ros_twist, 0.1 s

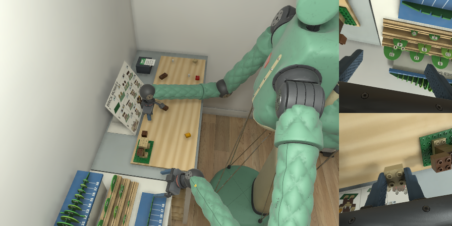R 707 -25 925, 0 0 -100, -5 100 0, 31. L 533 393 950, 77 0 -64, 0 100 0, 110. Base. Camera 358 891 2112, 16 -62 -77, -97 -23 -1

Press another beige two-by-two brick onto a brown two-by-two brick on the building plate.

right_twist: {linear: {x: 0.024, y: 0.230, z: -0.002}, angular: {x: -0.02, y: -0.03, z: 0.13}}
right_gripper: {position: 0.000}
left_twist: {linear: {x: 0.000, y: 0.000, z: 0.000}, angular: {x: 0.00, y: 0.00, z: 0.00}}
left_gripper: {position: 0.110}
cmd_vel: {linear: {x: 0.000, y: 0.000}, angular: {z: 0.00}}
